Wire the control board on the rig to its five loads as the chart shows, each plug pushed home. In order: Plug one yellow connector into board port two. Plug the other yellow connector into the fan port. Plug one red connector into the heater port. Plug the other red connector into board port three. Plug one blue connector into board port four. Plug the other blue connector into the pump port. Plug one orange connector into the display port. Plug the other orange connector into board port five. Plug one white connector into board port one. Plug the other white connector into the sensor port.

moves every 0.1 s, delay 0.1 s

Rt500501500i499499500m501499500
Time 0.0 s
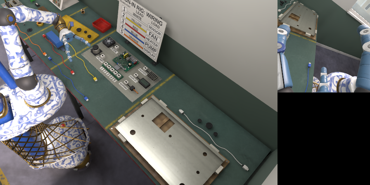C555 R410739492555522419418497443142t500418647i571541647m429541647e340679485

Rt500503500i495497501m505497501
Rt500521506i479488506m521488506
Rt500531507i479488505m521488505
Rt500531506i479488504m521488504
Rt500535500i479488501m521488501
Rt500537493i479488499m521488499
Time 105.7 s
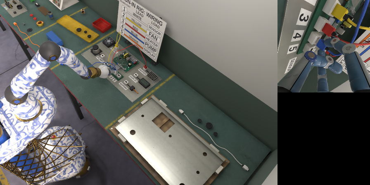C555 R457808511559557556542418539023t500528603i515502647m486501647e395699451

R503504499500500507500
R503503503492499505500
R501503504490499501500
R499503503491500496500
R497504501496500492500
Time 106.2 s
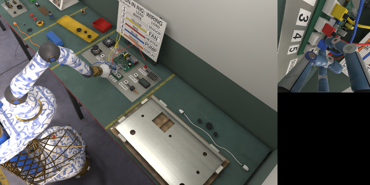C555 R458809511555563555547423542023t500528603i516503648m487503647e395698449

R497505500501500490500
R498506497507500491500
R498506497510500493500
R500505496510500499500
R502504497508500505500
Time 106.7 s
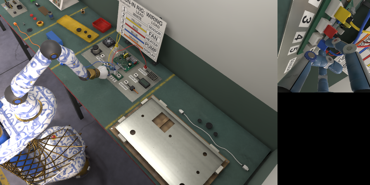C555 R457809511563552558535415538023t500528603i516504647m486504647e396701454

R504503499503499509500
R504502502497499511500
R504502503492500510500
R503502503490500507500
R500503502494500500500
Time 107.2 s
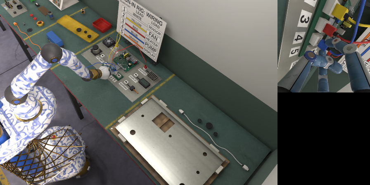C555 R458809511556558559546419536023t500528603i516504648m487504647e397699449

R498504500499500493500
R498504500501500493500
R499504500
hold
hold
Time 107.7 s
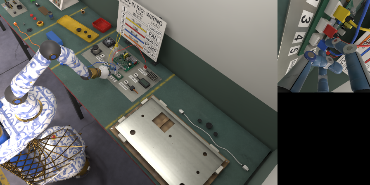C555 R457809511559557557541418539023t500528603i516504647m486504647e395699453

R501504499502500503500
R501504498504500506500
R502503499499500507500
R502502502493500506500
R501503503491500503500
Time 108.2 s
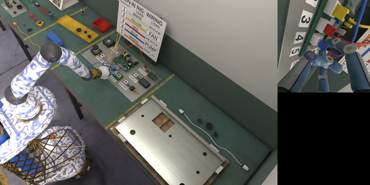C555 R458810511556559558546420537023t500528603i516504648m487504647e396699450

R500503502494500499500
R499504501499500494500
R498505499503500491500
R497506498507500491500
R498506497509500493500
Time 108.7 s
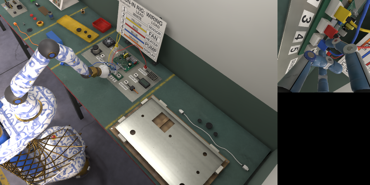C555 R457810511559559555542419542023t500529603i516504647m486504647e394699455

R499506497507500497500
R500504499504500501500
R502503500499500505500
R503502502494500509500
R503502503491500510500
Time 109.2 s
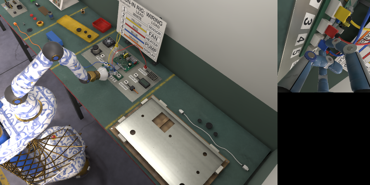C555 R457810510561551560539414534023t500528603i516504647m486504647e397702453

R503502503491500508500
R502502502493500505500
R501503501496500501500
R499504500501500496500
R498505499505500493500
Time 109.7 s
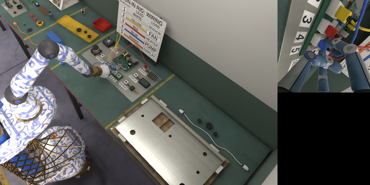C555 R458810511556564553547423543023t500528603i516504647m486504647e393698454

R498505498506500493500
R499505498505500495500
R500504500501500500500
R501503501498500503500
R501502501497500503500
